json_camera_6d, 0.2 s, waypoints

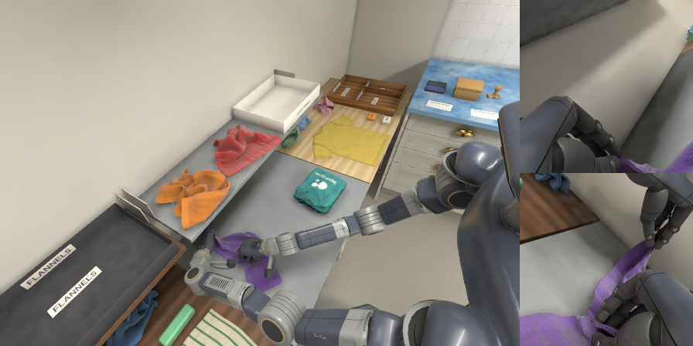R -46 344 1008, -12 64 76, -94 -32 12, 11, tips 15 36 124, 21 62 125, 4 62 125, -12 61 121, -28 63 110. L -190 251 1006, 0 17 99, 15 97 -17, 0, tips 14 -41 125, 21 -53 126, 4 -53 125, -13 -47 122, -28 -49 110. Base. Camera 978, -8 -70 -71
{"right": {"position": [-0.046, 0.344, 1.008], "rotation": [-0.320, 0.695, -0.643, -0.940, -0.318, 0.124], "gripper": 0.011, "thumb": [0.015, 0.036, 0.124], "index": [0.021, 0.062, 0.125], "middle": [0.004, 0.062, 0.125], "ring": [-0.012, 0.061, 0.121], "little": [-0.028, 0.063, 0.110]}, "left": {"position": [-0.190, 0.251, 1.006], "rotation": [0.989, -0.147, 0.028, 0.150, 0.974, -0.169], "gripper": 0.000, "thumb": [0.014, -0.041, 0.125], "index": [0.021, -0.053, 0.126], "middle": [0.004, -0.053, 0.125], "ring": [-0.013, -0.047, 0.122], "little": [-0.028, -0.049, 0.110]}, "base": [0.000, 0.000, 0.000]}

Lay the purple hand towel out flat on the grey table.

{"right": {"position": [-0.042, 0.346, 1.010], "rotation": [-0.321, 0.695, -0.643, -0.940, -0.316, 0.127], "gripper": 0.025, "thumb": [0.014, 0.024, 0.125], "index": [0.021, 0.065, 0.125], "middle": [0.004, 0.066, 0.125], "ring": [-0.012, 0.068, 0.121], "little": [-0.027, 0.067, 0.109]}, "left": {"position": [-0.190, 0.251, 1.006], "rotation": [0.989, -0.147, 0.028, 0.150, 0.974, -0.169], "gripper": 0.000, "thumb": [0.016, -0.050, 0.121], "index": [0.021, -0.047, 0.123], "middle": [0.004, -0.051, 0.124], "ring": [-0.013, -0.047, 0.122], "little": [-0.028, -0.049, 0.110]}, "base": [0.000, 0.000, 0.000]}
